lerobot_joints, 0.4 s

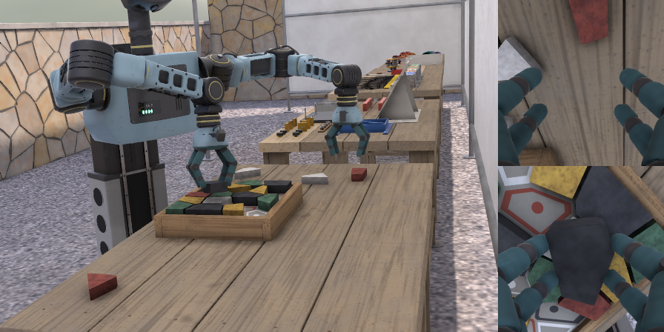R joints 107 19 -108 117 -87 78 22, 366 -31 114, 11 -10 -99, -30 -95 6, 48, tips 19 -33 131, 19 32 131, -19 28 131, -19 -28 131. L joints 63 97 -70 108 93 -81 -147, 375 471 102, 1 -4 -100, 93 37 -1, 65, tips 19 40 131, 19 -41 131, -19 -40 131, -19 40 131. Torso joints 684. Base. Camera 1558 -927 464, -74 63 -21, 66 75 -7
{"right_j1.pos": 107.1, "right_j2.pos": 19.4, "right_j3.pos": -108.2, "right_j4.pos": 116.7, "right_j5.pos": -86.8, "right_j6.pos": 78.2, "right_j7.pos": 22.1, "right_grip.pos": 43, "right_thumb_x.pos": 18.6, "right_thumb_y.pos": -32.6, "right_thumb_z.pos": 130.8, "right_index_x.pos": 18.6, "right_index_y.pos": 31.7, "right_index_z.pos": 131.0, "right_middle_x.pos": -18.6, "right_middle_y.pos": 27.8, "right_middle_z.pos": 130.9, "right_ring_x.pos": -18.6, "right_ring_y.pos": -28.2, "right_ring_z.pos": 131.0, "left_j1.pos": 63.3, "left_j2.pos": 96.6, "left_j3.pos": -70.4, "left_j4.pos": 107.7, "left_j5.pos": 92.9, "left_j6.pos": -81.4, "left_j7.pos": -146.8, "left_grip.pos": 58, "left_thumb_x.pos": 18.5, "left_thumb_y.pos": 40.2, "left_thumb_z.pos": 131.1, "left_index_x.pos": 18.6, "left_index_y.pos": -40.6, "left_index_z.pos": 131.0, "left_middle_x.pos": -18.6, "left_middle_y.pos": -40.0, "left_middle_z.pos": 131.0, "left_ring_x.pos": -18.6, "left_ring_y.pos": 40.0, "left_ring_z.pos": 131.0, "t1.pos": 684.0, "forward.pos": 0.0, "left.pos": 0.0, "turn_left.pos": 0.0}

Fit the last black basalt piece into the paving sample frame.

{"right_j1.pos": 106.9, "right_j2.pos": 10.5, "right_j3.pos": -105.6, "right_j4.pos": 119.4, "right_j5.pos": -86.9, "right_j6.pos": 80.5, "right_j7.pos": -0.1, "right_grip.pos": 30, "right_thumb_x.pos": 18.6, "right_thumb_y.pos": -27.6, "right_thumb_z.pos": 130.0, "right_index_x.pos": 18.6, "right_index_y.pos": 22.4, "right_index_z.pos": 129.4, "right_middle_x.pos": -18.6, "right_middle_y.pos": 17.8, "right_middle_z.pos": 128.5, "right_ring_x.pos": -18.6, "right_ring_y.pos": -18.1, "right_ring_z.pos": 128.5, "left_j1.pos": 64.4, "left_j2.pos": 98.7, "left_j3.pos": -79.8, "left_j4.pos": 99.0, "left_j5.pos": 91.2, "left_j6.pos": -74.5, "left_j7.pos": -144.7, "left_grip.pos": 58, "left_thumb_x.pos": 18.5, "left_thumb_y.pos": 39.8, "left_thumb_z.pos": 131.1, "left_index_x.pos": 18.6, "left_index_y.pos": -40.6, "left_index_z.pos": 131.0, "left_middle_x.pos": -18.6, "left_middle_y.pos": -40.8, "left_middle_z.pos": 131.7, "left_ring_x.pos": -18.6, "left_ring_y.pos": 40.1, "left_ring_z.pos": 130.9, "t1.pos": 683.8, "forward.pos": 0.0, "left.pos": 0.0, "turn_left.pos": 0.0}
